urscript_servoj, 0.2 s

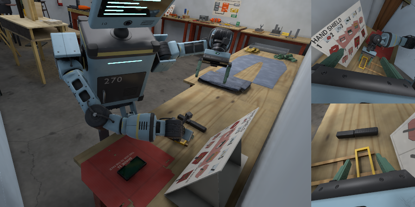R joints 82 -9 -67 58 -87 73 -69, 432 212 861, -40 65 -65, 85 53 0, 75. L joints 161 86 -111 126 -67 62 -3, 436 294 1160, 49 -54 -68, -72 -70 3, 110. Torso joints 428. Base. Camera 991 -276 1468, -75 41 -52, 44 89 7
servoj([1.4241, -0.1528, -1.1628, 1.0190, -1.5157, 1.2690, -1.2001]) # right
rq_move(81) # right
servoj([2.8098, 1.4926, -1.9321, 2.1951, -1.1744, 1.0737, -0.0481]) # left
rq_move(0) # left
set_torso([0.428])
set_base([0.000, 0.000, 0.0000])

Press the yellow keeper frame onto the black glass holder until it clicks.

servoj([1.4096, -0.1605, -1.1698, 0.9913, -1.5192, 1.2567, -1.2275]) # right
set_base([0.000, 0.000, 0.0001])
